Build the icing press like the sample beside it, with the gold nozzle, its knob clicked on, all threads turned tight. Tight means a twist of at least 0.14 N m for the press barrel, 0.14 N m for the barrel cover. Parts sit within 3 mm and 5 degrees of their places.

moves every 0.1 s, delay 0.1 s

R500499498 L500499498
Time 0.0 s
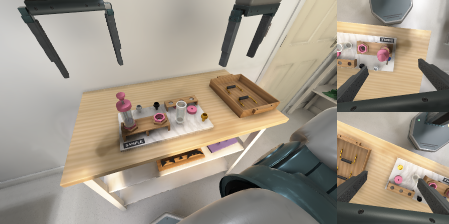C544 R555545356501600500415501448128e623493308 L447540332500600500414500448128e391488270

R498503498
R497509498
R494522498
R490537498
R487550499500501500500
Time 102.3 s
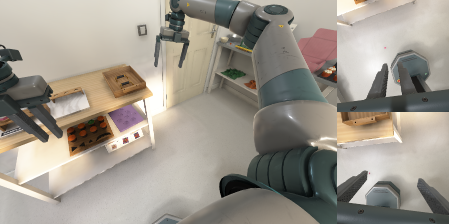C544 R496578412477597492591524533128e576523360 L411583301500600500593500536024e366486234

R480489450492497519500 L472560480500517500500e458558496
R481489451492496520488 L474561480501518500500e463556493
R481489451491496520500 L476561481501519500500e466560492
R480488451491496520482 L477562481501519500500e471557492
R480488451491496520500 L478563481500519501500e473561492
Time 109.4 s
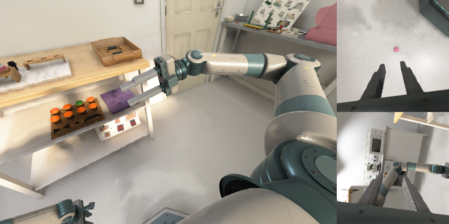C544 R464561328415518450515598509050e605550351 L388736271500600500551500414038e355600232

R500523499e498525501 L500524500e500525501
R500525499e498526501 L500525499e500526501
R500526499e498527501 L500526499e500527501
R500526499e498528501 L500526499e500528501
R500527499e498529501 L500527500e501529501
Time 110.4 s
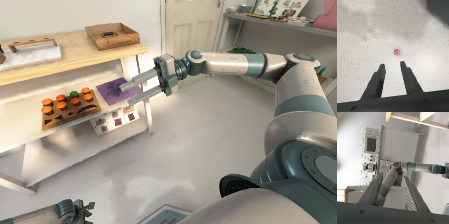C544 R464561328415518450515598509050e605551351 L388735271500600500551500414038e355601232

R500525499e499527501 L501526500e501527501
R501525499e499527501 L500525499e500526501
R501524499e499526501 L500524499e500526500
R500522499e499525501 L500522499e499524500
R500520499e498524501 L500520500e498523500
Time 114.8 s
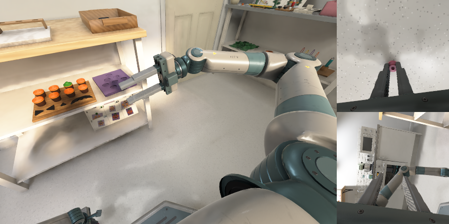C544 R464559328415518450515598509050e605551351 L390755267500600500551500414016e364616230

L502434501504500493500e464454480
L504430502505500491500e464451476
L505429503506500489500e467451472
L506428504507500487500e470451470
L506428506507500486500e474451469
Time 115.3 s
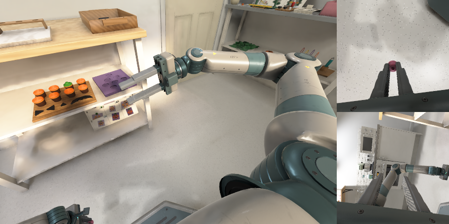C544 R464559328415517450515598509050e605551351 L391725268510599507552501414016e347593218

L507427507508500485500e478453468
L508427508509500485500e481453468
L509427509510500484500
L509427510510500483500
L510427511510500482500
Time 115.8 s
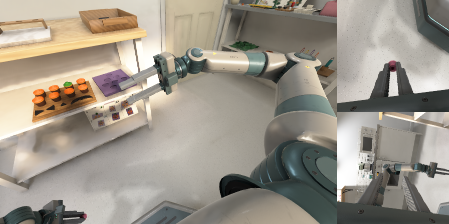C544 R464559328415518450515598509050e605551351 L394695271530593519552501414016e339574203

L510426512510500482500
L510425514511500481500
L510425515512500481500
L511425515512500480500
L511425516512500480500e503491470
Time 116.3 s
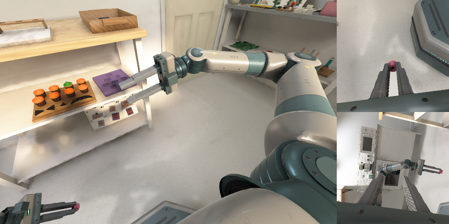C544 R464559328415518450515598509050e605551351 L398664277553579532552500415016e338564186

L511424516512501480500e503493476
L511424517512500480500e503495480
L511424517512500480500e502495483
L511424518512500480500
L511424518513500480500
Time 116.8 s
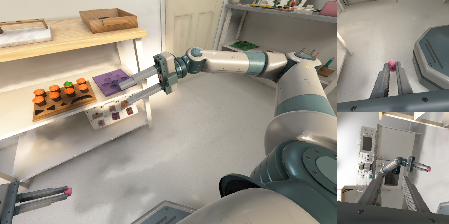C544 R464559328415518450515598509050e605551351 L403632283572555543552499414016e339561177

L513424519512500481500
L516426520512500481500
L519427522511500481500
L524430524511500482500e497502514
L528432526511499482500
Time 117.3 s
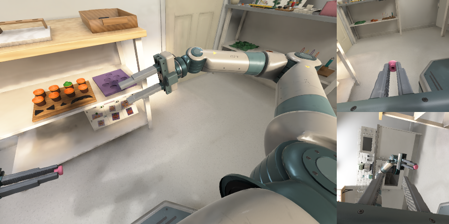C544 R464558328415518450515598509050e605550351 L409601291583527549551500414016e339561178

L533436528510499483500
L537441529509499484500
L542447531509500485500
L546452532508500486500
L550458533508500487500
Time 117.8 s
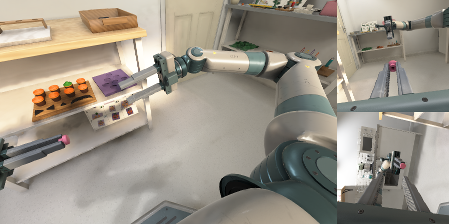C544 R464558328415518450515598509050e605550351 L424576304586500551551500414016e338566192

L551464533507499489500e505527555
L550471531506499491500
L547478528504499493500
L540484523
L533489518
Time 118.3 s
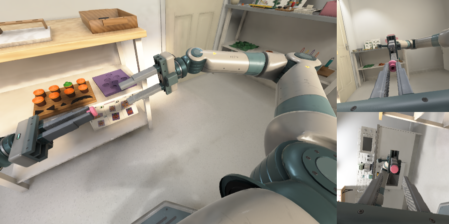C544 R464559328415518450515598509050e605551351 L443564316585485551551500414016e340576211

L524492514
L519495511
L514497508
L511497506
L507498503
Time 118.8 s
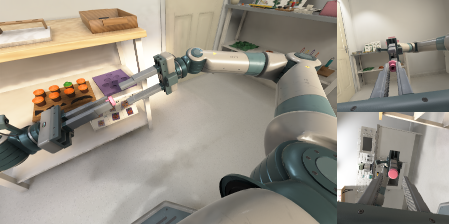C544 R464559328415518450515598509050e605551351 L454561323584483551552500414016e343579223

hold
hold
hold
R494501496499499500500
R488503492
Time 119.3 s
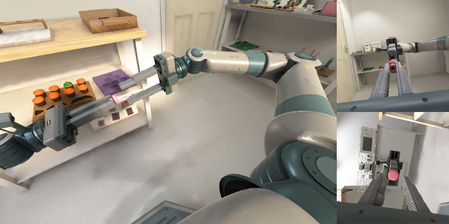C544 R463559328416517449515598509050e604551351 L456560324584483551552500414016e344579226

R482505489
R481504488500499500500
R484503489
R488502491
R493501494
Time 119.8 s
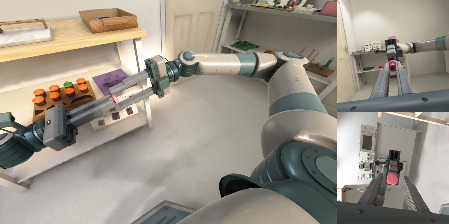C544 R456561323416517448515599509050e597551355 L456560324584483551552500414016e344579225

hold
hold
R500499499500500500471
hold
hold
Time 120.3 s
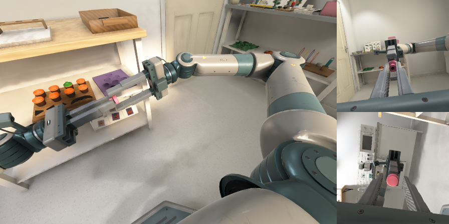C544 R456561323416517448515599509029e597551356 L456560324584483551552500414016e344579225

hold
hold
hold
R500499500500500500490 L500499499501500500524
hold
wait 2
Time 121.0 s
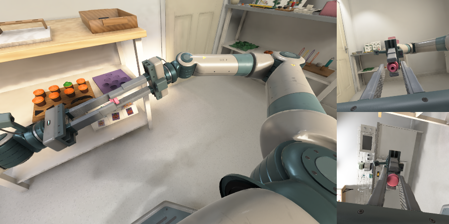C544 R456561323416517448515599508028e597551356 L456560324584483551552500414040e344579225

L497499498
L492500494
L485502490
L479504486
R502500500502501498500 L474505485500500500506
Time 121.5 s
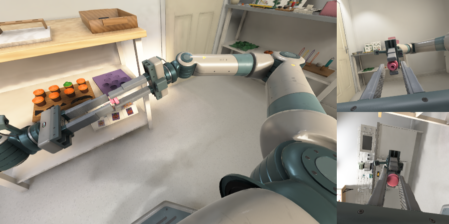C544 R456561323416517448515599508028e597551356 L452561321584483551552500414040e342579220

R505500503504501495500 L471505486e493494470
R509501506507500490500 L470505491500500500509e494492475
R511502510509500485500 L471504499
R510504512511500482500 L473504509500500500508
R507506514512500480500 L476502518
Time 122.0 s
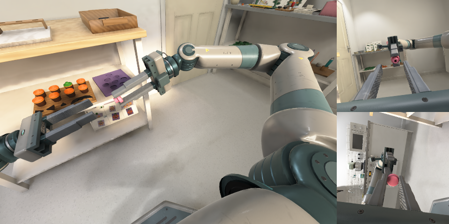C544 R458562325419531450526595516028e598545355 L441563318584483551552500415061e340577211

R503507514513500480500 L479502524500500500508
R500508513513500479500 L482501527
R499508512513500479500e471456504 L485501526
R498508511513500480500e467456503 L488500523500500500500
R497507511513501480500e465456501 L492499516
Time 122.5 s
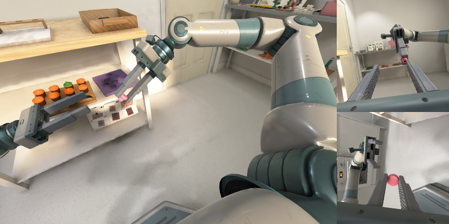C544 R459566332435564459554577533028e588524356 L432564330584483551551500414069e341576217

R497507511513501480500e462457500
R497506511513501480500
R497506510513500480500 L500499500
R497506510512500480500
R497506510512500480500
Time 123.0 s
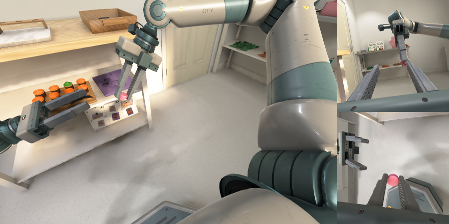C544 R458569336457586473574551545028e571506356 L431564332584483551552500414069e341576219

R497505511513500480500
R497505512513500480500
R497505512513500480500
R496505513513501480500e445472486
R495504513512501482500e448477486
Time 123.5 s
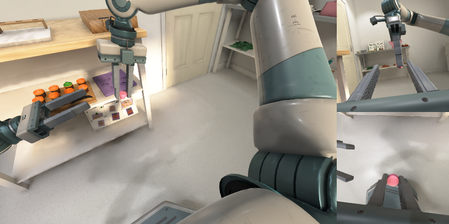C544 R456571341482598488583522551028e555496353 L431564332584483551552500414069e342576219

R495503513510500484500e454483488
R496502509507500489500e466491492
R499502505e480496496
hold
hold
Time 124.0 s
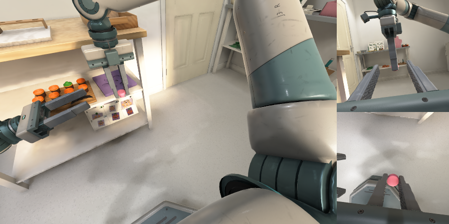C544 R455573345500600500586500552028e538488348 L431564332584483551552500414069e342576219

R501499500
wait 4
R502499500
hold
hold
hold
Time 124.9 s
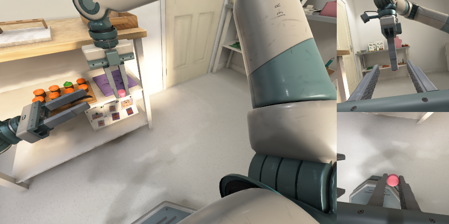C544 R455573346500600500586500552028e538488348 L431564332584483551552500414069e342576219

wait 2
R500497500 L501496500
R500493500e498495501 L501492500e500493502
R501488500e498490501 L501488499e500488501
R501484499e498485501 L501484499e500483501
R501481499e498482501 L501481499e500481501
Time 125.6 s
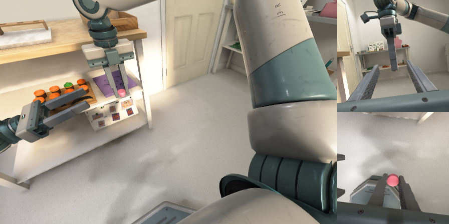C544 R455573346500600500586500552028e538488348 L431564332584483551552500414069e342575219

R501477500e498479501 L501477500e500478501
R501473500e498476501 L501473500e500475501
R501469500e499474501 L501469499e500473502
R501467499e499473500 L501467499e500471502
R501468499e499474500 L501468499e500472501
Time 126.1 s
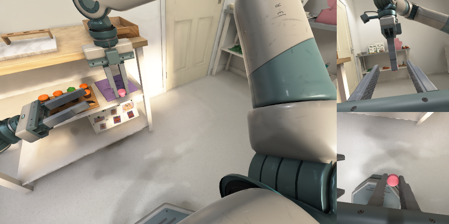C544 R455572346500600500586500552028e538489348 L431563332584483551552500414069e342576219

R501471499e498475500 L501471500e500473502
R501473500e498476501 L501473500e500475502
R501474500e498476501 L501474500e501475502
R501473500e498476501 L501473499e501475501
R501474499e498476501 L501474499e501475501
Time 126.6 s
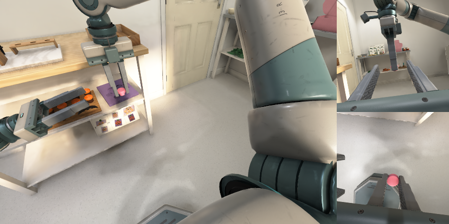C544 R455571346500600500586500552028e538488348 L431562332584483551552500414069e341574219

R501473499e498476501 L501473499e500475501
R501474499e498476501 L501474500e501475502
R501474499e498476501 L501474500e501475502
R501473500e498476501 L501473500e501475502
R501474500e498476501 L501473499e500475501
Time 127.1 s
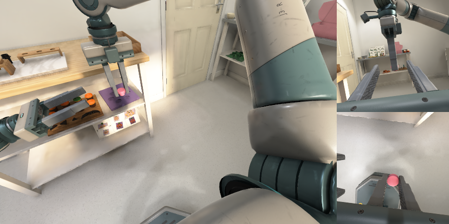C544 R455571346500600500586500552028e539489348 L431562332584483551552500414069e341575219

R501474500e498476501 L501474499e500475501
R501474499e498476501 L501474499e500475501
R501474499e498476501 L501474499e501475502
R501474499e498476501 L501474500e501475502
R501474499e498476501 L501474500e501475502
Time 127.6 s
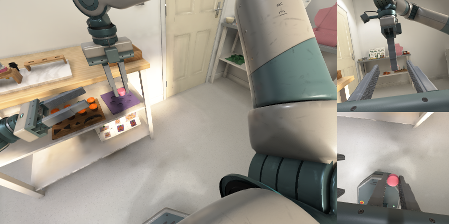C544 R455571346500600500586500552028e539487348 L431562332584483551552500414069e341574219

R501474500e498476501 L501474500e501476502
R501474500e498476501 L501474499e501476501
R501472500e498476501 L501472499e500475501
R501472499e498476501 L501472499e500474502
R501473499e498476501 L501473499e500475502
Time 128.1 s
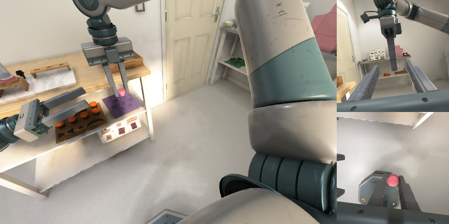C544 R455571346500600500586500552028e539487348 L431562332584483551552500414069e341574219

R501474499e498477501 L501474499e501475502
R501475499e498477502 L501475499e501476502
R501474499e498476502 L501474500e501475502
R502473500e498475501 L502473500e501474502
R502472500e498475501 L502472500e501474502
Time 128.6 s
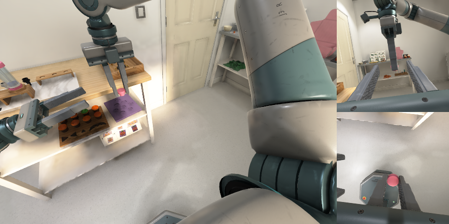C544 R455571346500600500586500552028e539488348 L431563332584483551552500414069e342575219

R502473500e498475501 L502472499e500474502
R501473499e498475501 L501473499e500474502
R501473499e497475501 L501473499e500474502
R501472499e497475501 L501472499e500474502
R501472499e498475501 L501472499e501474502
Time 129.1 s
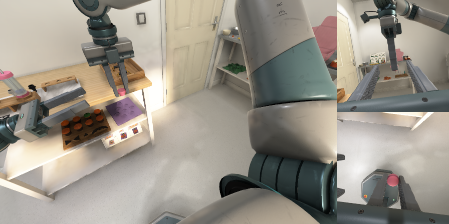C544 R455571346500600500586500552028e539487348 L431563332584483551552500414069e342574219

R501472499e498475501 L501472499e501474502
R501473499e498476501 L501473500e501474502
R501474500e498476501 L501474500e501475502
R501474500e498477502 L502474500e501475502
R501476500e497476502 L502476499e501476502
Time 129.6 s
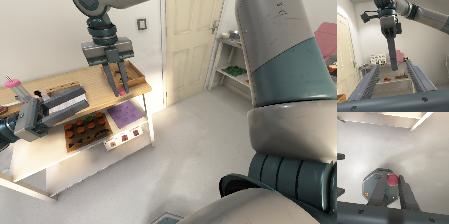C544 R455571346500600500586500552028e539488348 L431563332584483551552500414069e342575219

R502479499e497477503 L502478499e501477502
R502483499e497481502 L501482499e501481502
R502487499e497487502 L501487499e501487502
R501491500 L501491499e501492503
hold
